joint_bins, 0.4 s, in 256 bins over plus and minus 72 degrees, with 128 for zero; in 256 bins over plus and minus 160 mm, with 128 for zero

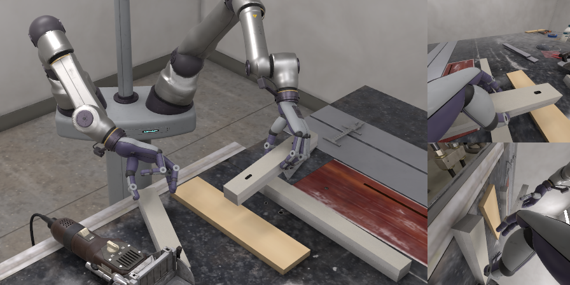R joints -17 49 94 -76 -24 -30, 689 67 948, 81 21 -55, -25 97 1, 80, tips 16 3 137, 27 100 138, 6 99 138, -11 31 88. L joints 9 25 89 -24 19 49, 643 390 997, 28 -43 -86, -81 -59 4, 44, tips 17 -20 137, 25 -80 138, 5 -81 138, -14 -81 134. Camera 1963 19 1934, -83 13 -55, 13 99 4

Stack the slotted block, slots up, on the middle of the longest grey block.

128 129 127 131 129 126 194 128 128 128 128 128 128 128 128 128 128 128 128 128 131 132 83 131 187 70 128 128 128 128 128 128 128 128 128 128 128 128
